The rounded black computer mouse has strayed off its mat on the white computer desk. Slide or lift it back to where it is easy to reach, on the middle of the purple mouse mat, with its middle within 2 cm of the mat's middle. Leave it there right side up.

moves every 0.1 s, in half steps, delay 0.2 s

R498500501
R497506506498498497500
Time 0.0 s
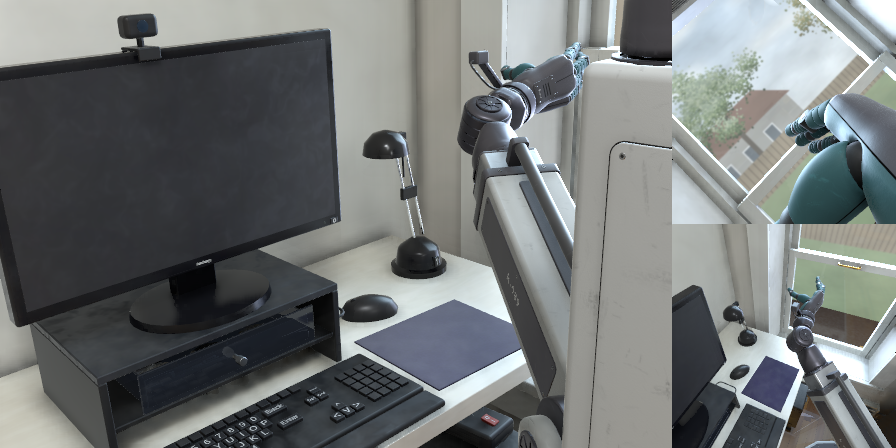C520 R583543550512489599596475485093t515490622i521603619m504605623r487605619l472601598e554570483

R495516512495494491500
R492528518493490483500
R488536523490486478500
R488542528488484475500
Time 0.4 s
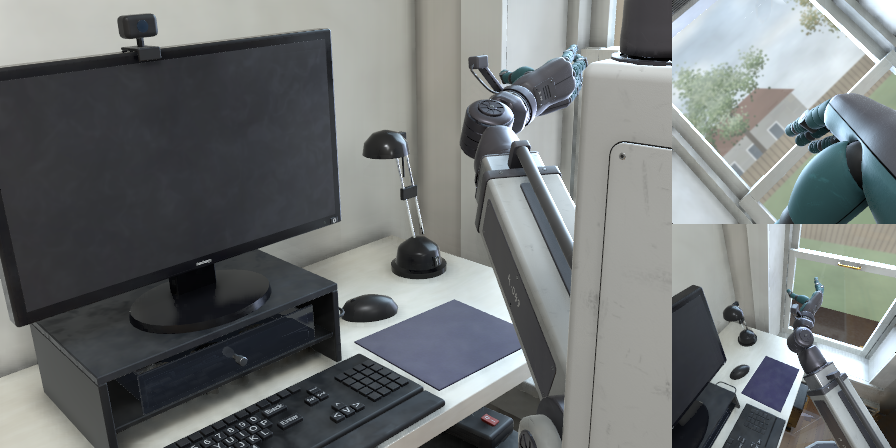C520 R582545551509491599595471489093t515490622i521603619m504605623r487605619l472602598e554571483

R488546530488482472500
R486548531487480470500
R486548531486480471500
R485550530485478470500
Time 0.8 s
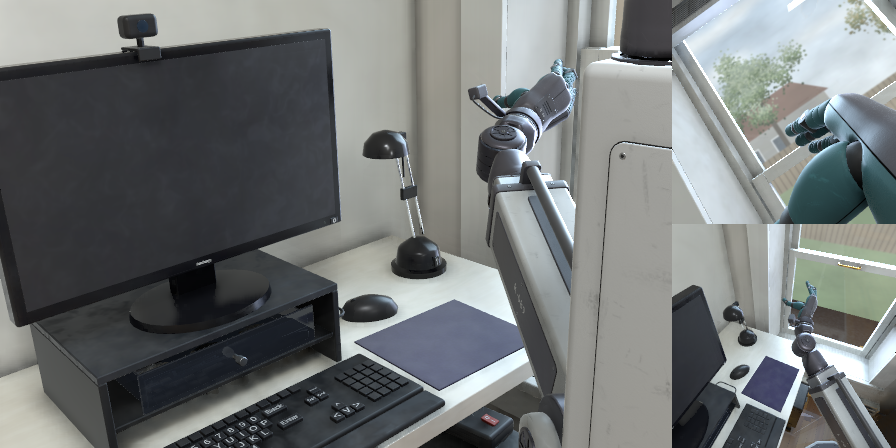C520 R579554557496498600588453502093t515490622i521603619m504605623r487605619l472602598e559579483

R486552527486478471500
R484552523486478471500
R480554521484478472500
R478552518484478472500
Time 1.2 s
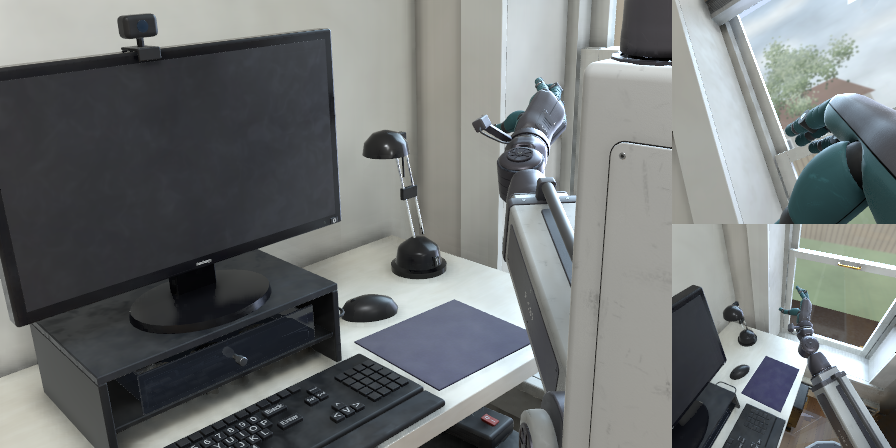C520 R576565563482510598574436520093t515490622i521603619m504605623r487605619l472602598e565587484

R474554515482478473500
R472554512480478474500
R471556510480478477500
R469558507475478477500
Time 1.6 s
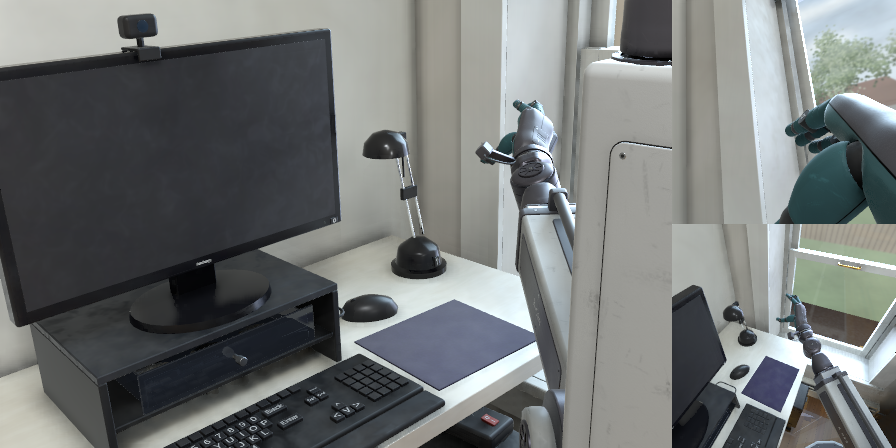C520 R571577566471526592556427539093t515490622i521603619m504605623r487605619l472602598e570591485

R467560503473480478500
R465560500473482481500
R462562499471482482500
R457564497469482483500
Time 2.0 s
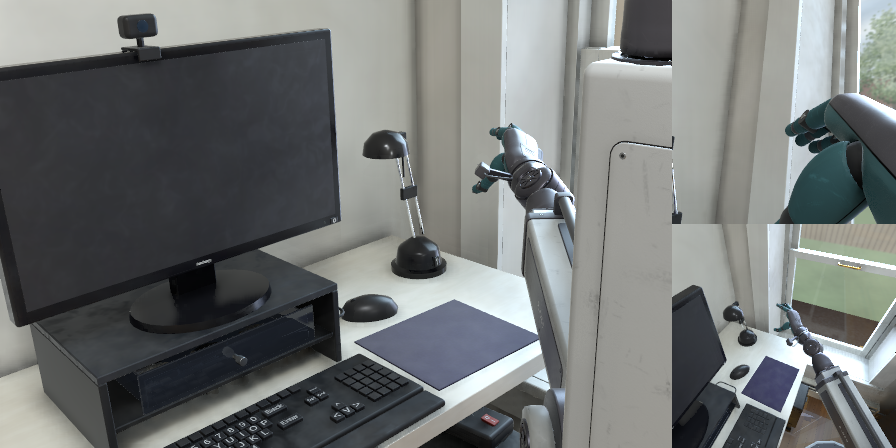C520 R564590566463546581537428558093t515490622i521603619m504605623r487605619l472602598e573593486

R449568495469482486500
R439572494468480489500
R433574493467480491500
R429576493467482491500
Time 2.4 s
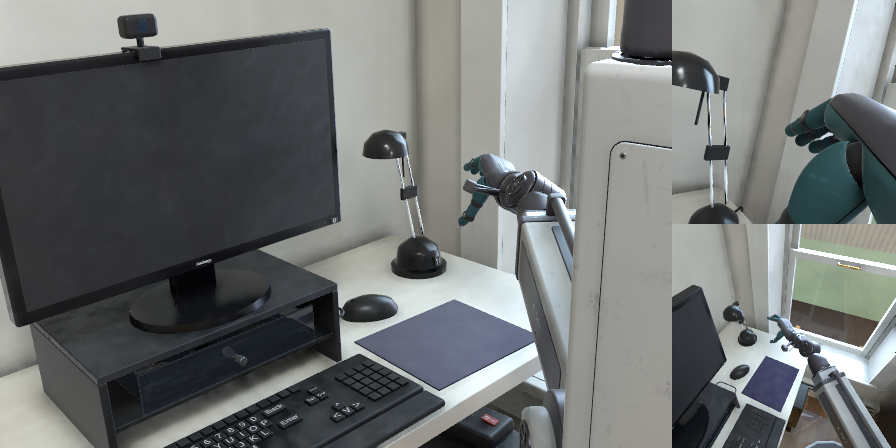C520 R554604565460566564521439576093t515490622i521603619m504605623r487605619l472602598e571594487

R429578493467482496500
R427580494468482498500
R428580496469482499500
R431576496471482498500
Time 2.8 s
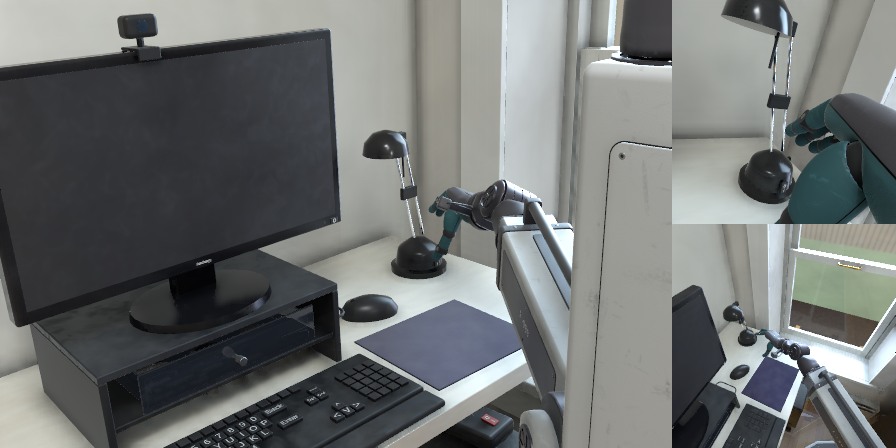C520 R539621562456580541507458590093t515490622i521603619m504605623r487605619l472602598e564598492

R436570498476484498500
R447556501481488499500
R461542500487492501500
R475526501491496501500
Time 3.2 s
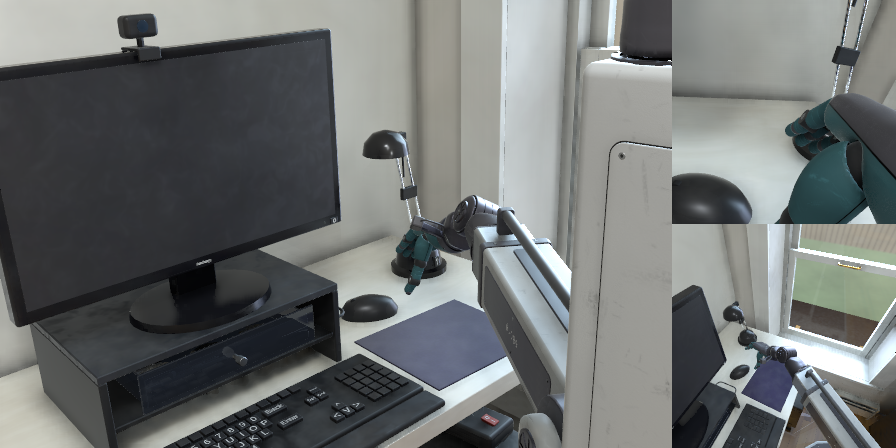C520 R525637560454586520496476597093t515490622i521603619m504605623r487605619l472602598e556604499

hold
hold
hold
hold
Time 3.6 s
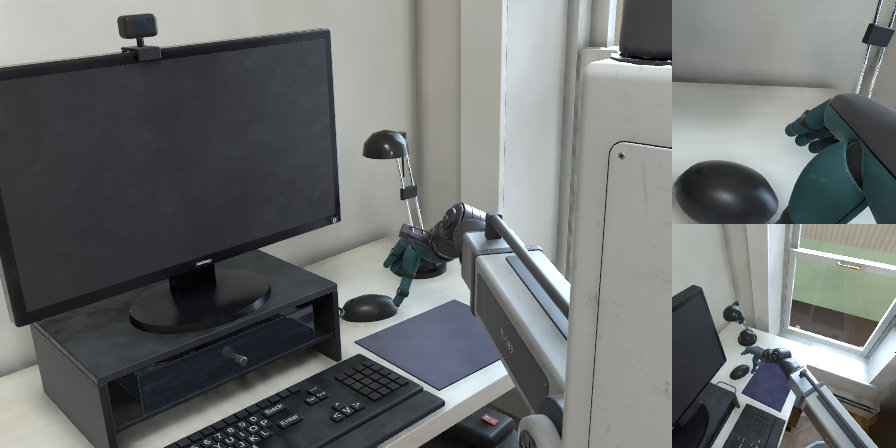C520 R521642560453587514493481598093t515490622i521603619m504605623r487605619l472602598e552607502

hold
hold
R498502504
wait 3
R481512499496496500500t500502500i500498501m500498500r500498500l500499501
R462526499488494500500t500505500i500496501m500495500r500495500l500497502
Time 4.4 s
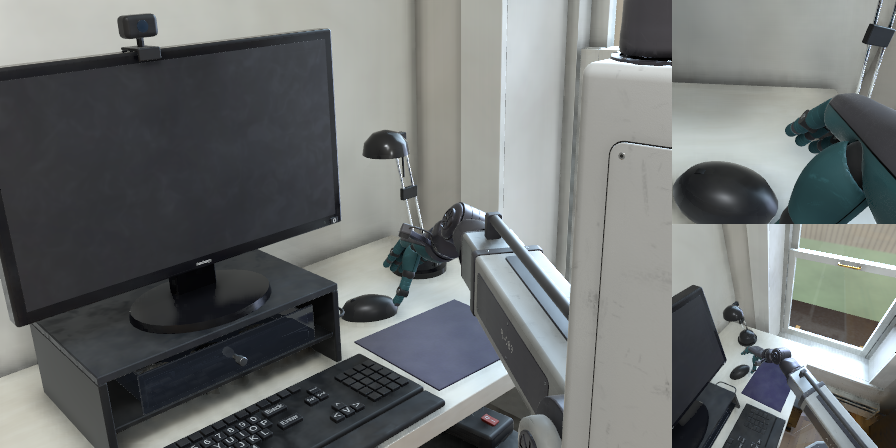C520 R521642561453587514493481598093t515490622i521603619m504605623r487605619l472602598e552607502

R453536499486492499500i500496501
R458538499488492500500t500505500i500497501m500495500r500496500l500497502
R467536499491494501500t500505500i500495501m500495500r500496500l500496502
R478532499493496500500t500505500i500493502m500495500r500495500
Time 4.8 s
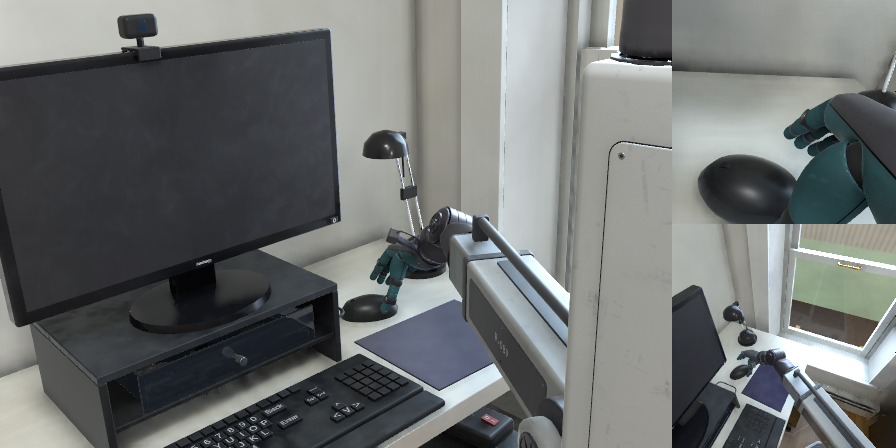C520 R513647560453588505489488599090t515495622i521600620m504601623r488601620l472599600e548609505

R487522501t500505500i500493502m500495500r500496500l500497502
R491514501497498499500t500505500m500495500r500496500l500497501
Rt500504500m500496500r500496500
R498502501500498500500t500509500i500496500m500497500l500497501
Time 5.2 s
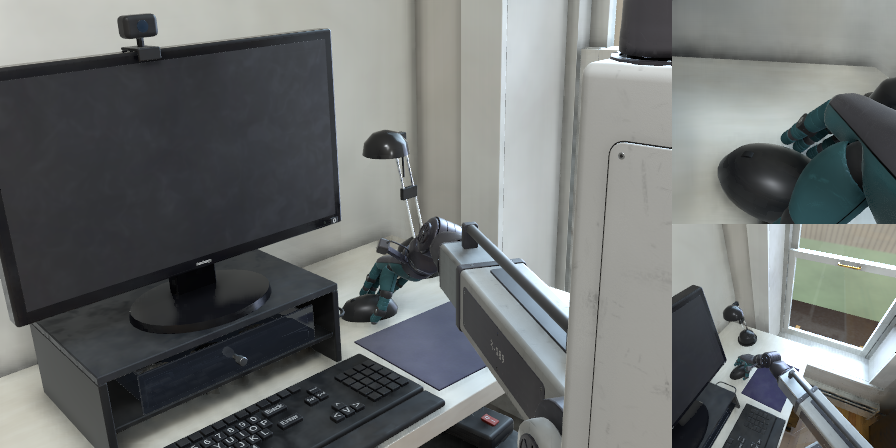C520 R509653559452588501486492599078t515500622i521593622m504595623r488595620l472595602e545613508

Rt500499500i500499500m500499500r500500499l500503499
Rt500501500i500496501m500496500r500498500l500502499
Rt500501500i500494501m500495500r500495500l500501500
Ri500492501m500495500r500494500
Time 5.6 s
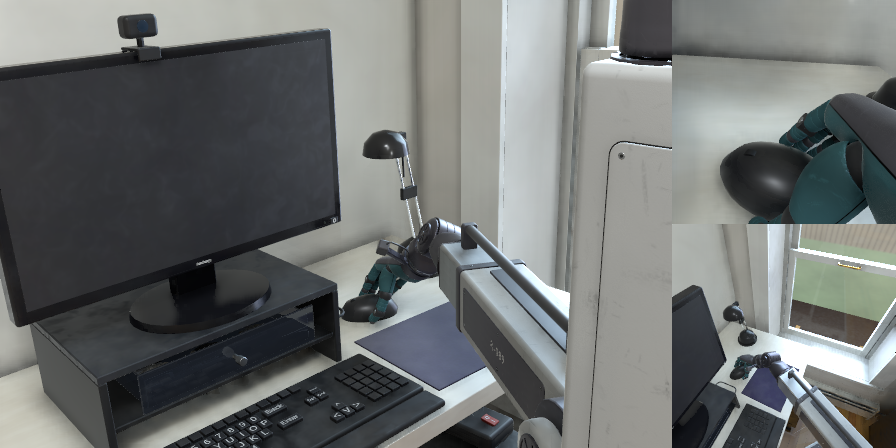C520 R509653559452588500485492599070t515505622i521589622m504592623r488593619l472594602e544613508

Rt500504500i500496500m500495500r500495500l501500500
Rt500503500m500495500r500495500l501498501
Rt500498500i500504500m500495500r500495500l500496501
Rt500508500i500498500m500498500r500495500l500494502
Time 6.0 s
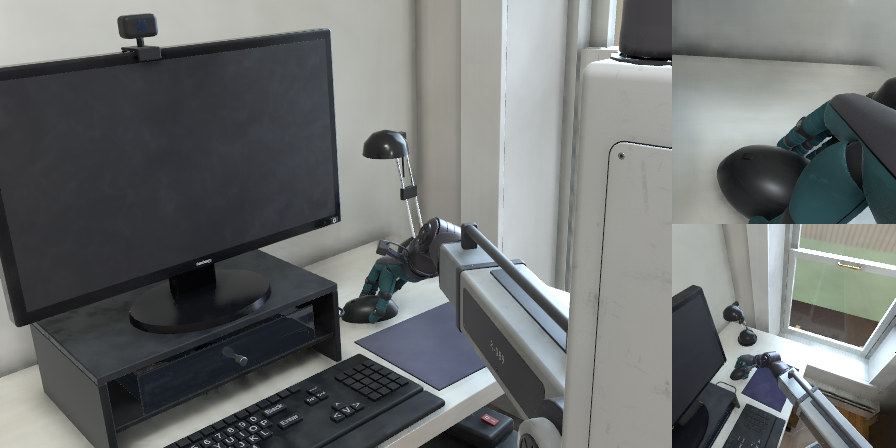C520 R509653559452588500485492599063t515507622i521583623m504586623r488587619l472594602e544613508

Rt501526496i499488500m500494499l500493503
Rt503542490i499478499m500490498l500492503
Rt503542488i499479498m500487497r500493500
R499496503t502541487i500476497m500484497l500495501
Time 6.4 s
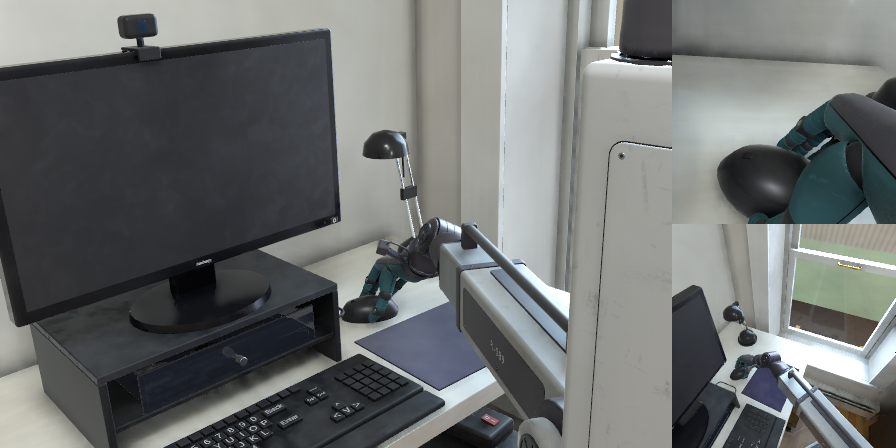C520 R509653559452588500485492599059t516510622i521583623m504585623r488583619l472587605e544613508

R501488502500498500500i500475497m501483497l500496501
R503478498502496499500r501492499
R507472496502496499500t501541487i499476497
R509474495500496500500
